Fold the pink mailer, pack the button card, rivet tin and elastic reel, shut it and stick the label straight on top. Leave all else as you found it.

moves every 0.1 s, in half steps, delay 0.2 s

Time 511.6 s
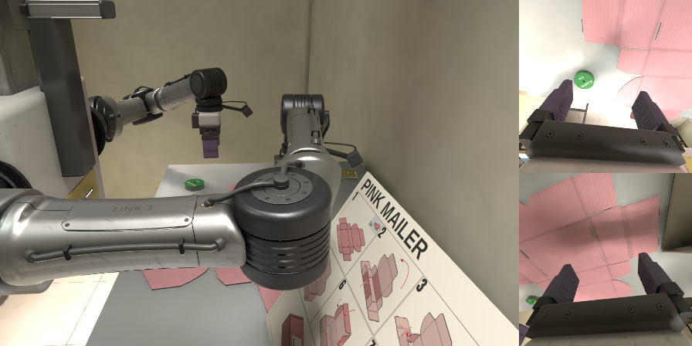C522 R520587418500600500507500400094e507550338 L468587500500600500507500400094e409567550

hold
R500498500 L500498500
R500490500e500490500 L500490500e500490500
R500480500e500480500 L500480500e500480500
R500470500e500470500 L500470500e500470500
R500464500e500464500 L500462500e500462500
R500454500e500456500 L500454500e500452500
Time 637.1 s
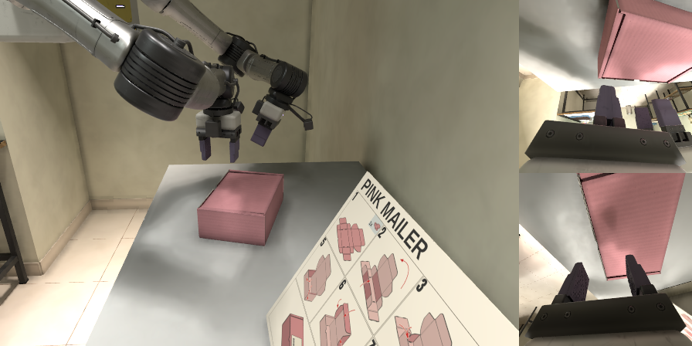C522 R477581469500600500597500477060e466520390 L499580496456589494484485402000e483532572

L503498500
R501498499500500500470
R497500476499500496500 L501502499496512496500
R489502439498500489500 L504504496489530488500
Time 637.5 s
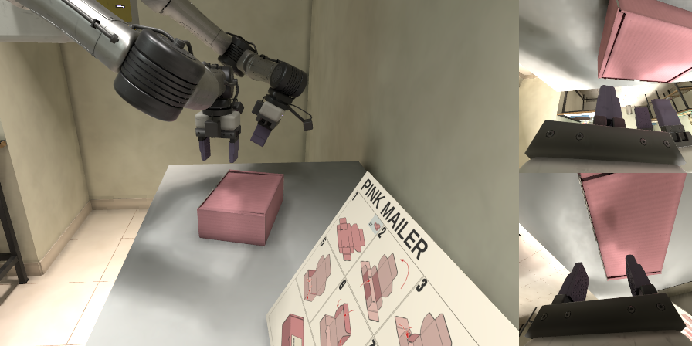C522 R477581469500600500597500477060e466520389 L499580496456589494484486402000e483532572

R482502402495500483500 L506506492484544482500
R478502383495500480500 L506508492481552480500
R477504379494500479500 L509508495481558480500
R479504378494500479500 L509508495484560480500
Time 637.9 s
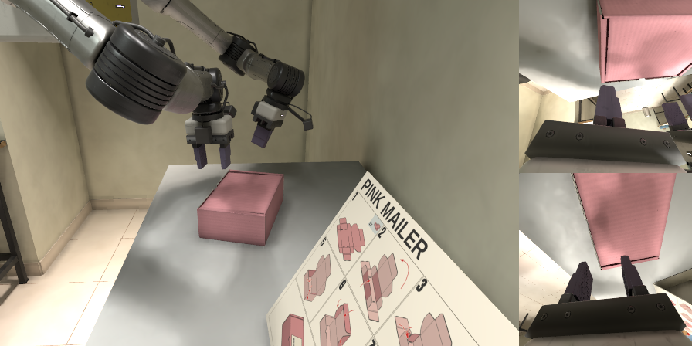C522 R474581451511599497597488477038e458517374 L500581495465593496455479413000e484531571

R479504378495500477500e420466405 L507508493485560481500
R479502378494502476500e413462409 L507508493487560480500
R477502379494502476500e402462416 L509508495488560478500
R477504379494500479500 L509508495492560480500
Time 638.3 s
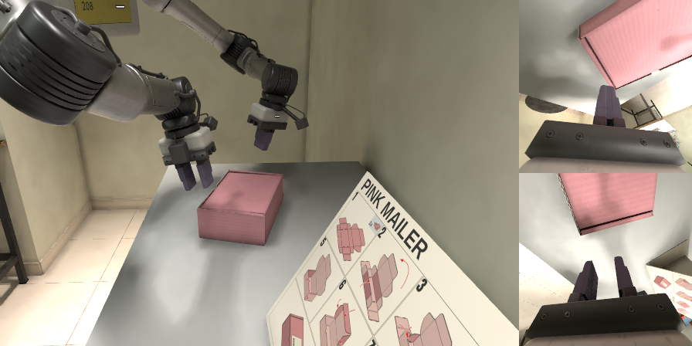C522 R469582422530595492592469477030e441510353 L502583493480598498416481450000e486529571

R477504379494500479500 L507510493494560481500
R479504378494500479500 L509508492495560480500
R479502378495502477500 L507508493496558481500
R479502378494502476500 L509506495501554483500
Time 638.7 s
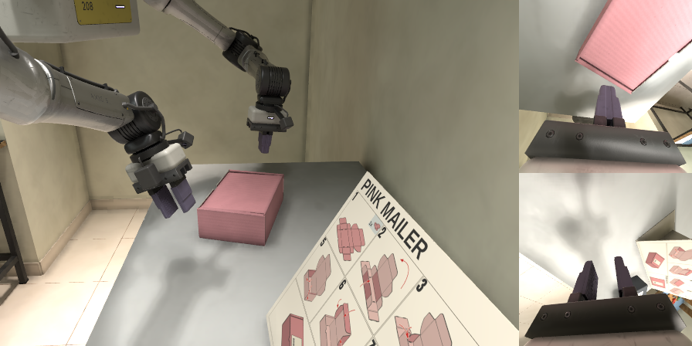C522 R464582399543589489587455479030e417501338 L504585492491600499401491486000e488527571

R479502378494500476500e402450474 L507504496502538487500
R479504378495500477500 L501502499500518494500
R477504379495502477500
R476504380494502479500
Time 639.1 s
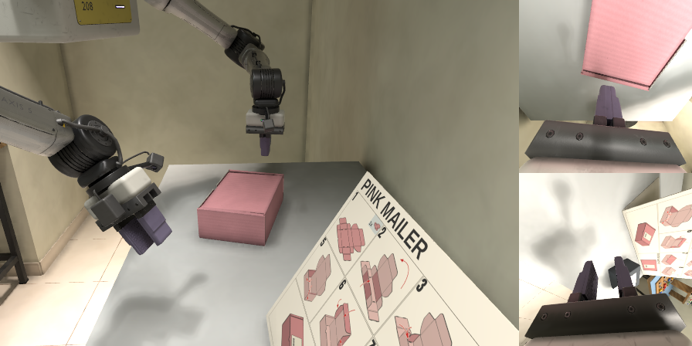C522 R460583373558580485578440481030e395491333 L505586491500600500401500515000e489526570

R480502379492500477500
R480500376494500476500
R480500379495502477500
R479502380495502477500
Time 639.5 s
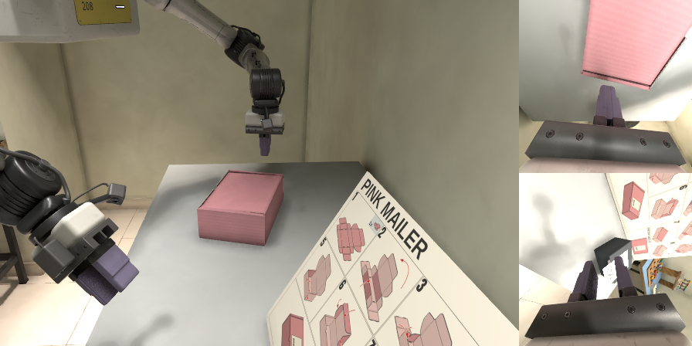C522 R455584347570568481566427483030e382485332 L505586491500600500401500515000e489526570

R480502385495500477500
R481502395495500480500
R488500426496500484500
R494500467
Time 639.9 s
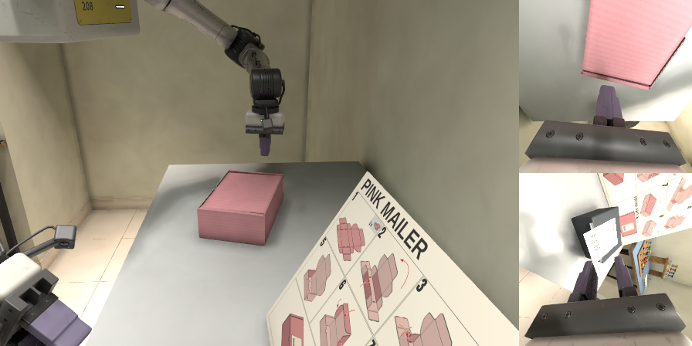C522 R450584322580556478554417486030e379484332 L505586491500600500401500515000e489526570

hold
hold
R501500501
hold
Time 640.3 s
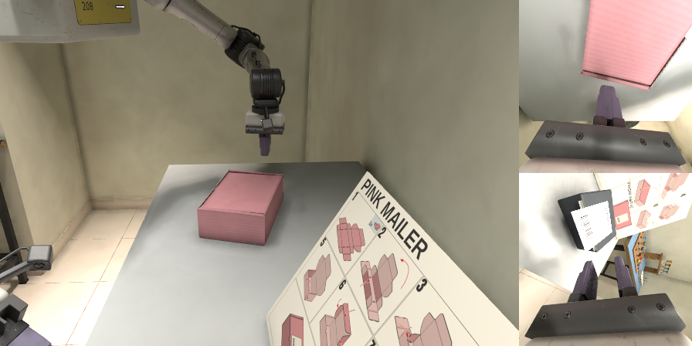C522 R449584318582553478551415486030e379484332 L505586491500600500401500515000e489526570

R503508506499500496500
R503538524495500480500e541546503
R507566540491500464500
R527572541487500451500
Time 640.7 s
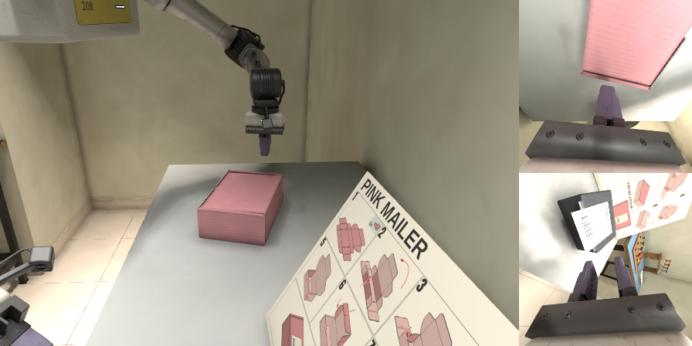C522 R449587320585548477546412488030e383488333 L505586491500600500401500515000e489525570

R539562530487500451500 L501500501
R548536510491502470500
R548514493496502490500
R537500487
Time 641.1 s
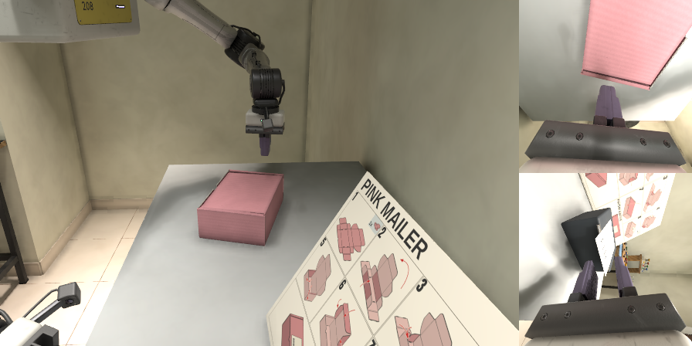C522 R457600326595519475518402495030e397511339 L505586492500600500401500515000e489525570

R520498492500500500470
hold
hold
R500500500
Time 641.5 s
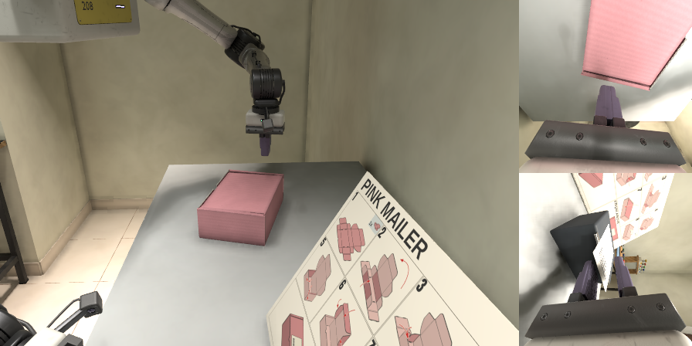C522 R462600324595518474517402495030e399512340 L505586491500600500401500515000e489525570

hold
hold
hold
hold
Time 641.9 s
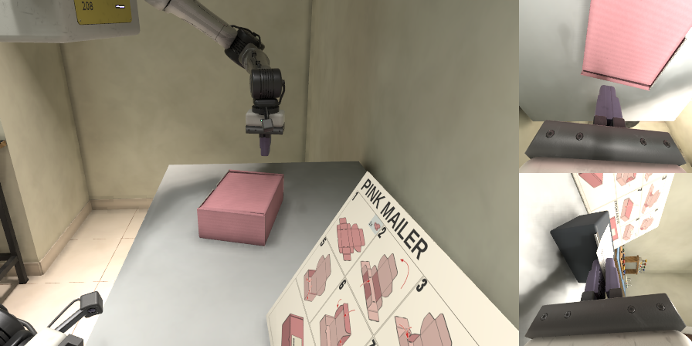C522 R462600324595518474517402495001e399512340 L505586491500600500401500515000e489525570

hold
hold
R477484508
R453464514
R436436522
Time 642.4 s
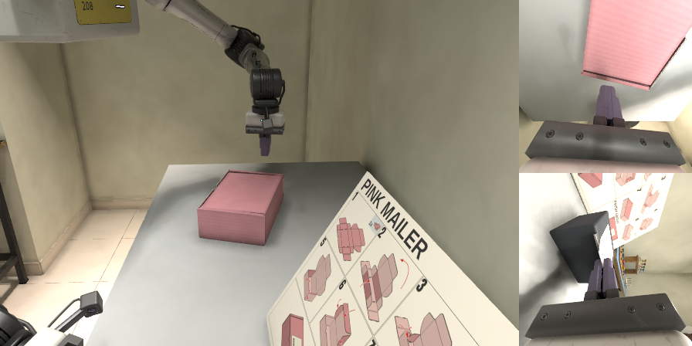C522 R460597325595517474517402495000e398511339 L506585491500600500401500515000e489526570

R447418531
R484434567e471446483
R515466607
R531488630
